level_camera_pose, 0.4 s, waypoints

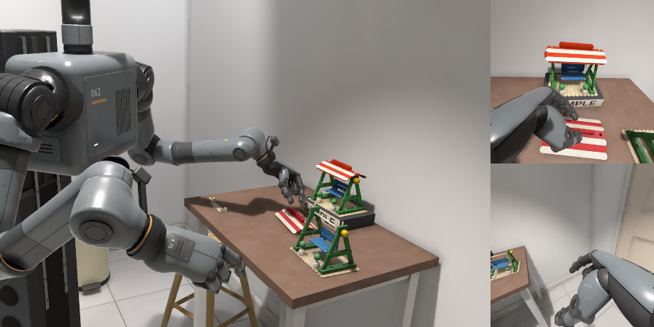R -36 387 664, 21 77 61, 95 -1 -32, 50, tips 17 1 124, 28 92 125, 6 44 75, -13 40 67. L 175 502 1307, 26 77 -59, -76 -21 -61, 8, tips 17 -29 124, 25 -64 125, 6 -44 75, -13 -40 67. Base. Camera 579, 1 29 96, 100 -5 0
R491597416521577561595499468050t500500500i500500500m500500500r500500500 L544625577526577441424479439008t500500500i500500500m500500500r500500500 B500500500

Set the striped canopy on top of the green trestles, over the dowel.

Rt500500499i500501500 L543627578527577442425479437008i500499500
